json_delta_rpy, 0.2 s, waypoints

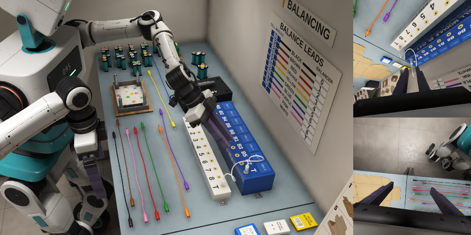R 379 -300 273, 8 4 -100, -42 91 0, 128. L 677 -10 196, 64 -8 -76, 14 99 2, 24. Base. Camera 730 -879 982, -19 75 -63, 97 25 0

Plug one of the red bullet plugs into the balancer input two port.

{"right": {"position": {"x": 0.1, "y": 0.8, "z": 0.1}, "rotation": {"roll": -0.1, "pitch": 0.0, "yaw": 0.0}}, "left": {"position": {"x": -87.4, "y": 41.5, "z": -14.9}, "rotation": {"roll": 2.8, "pitch": 19.2, "yaw": -11.2}}, "base": {"forward": -0.7, "left": 0.0, "turn_left": 0.0}}
